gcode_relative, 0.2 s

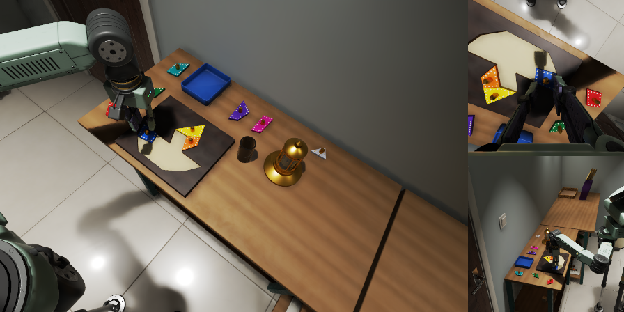R 623 29 69, 0 0 -100, -5 100 0, 28. Base. Camera 304 -237 603, 48 2 -88, 23 -97 10

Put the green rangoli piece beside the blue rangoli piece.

G91 G1 X20.2 Y7.4 Z10.7 A0.0 B-0.1 C4.3 S33.6
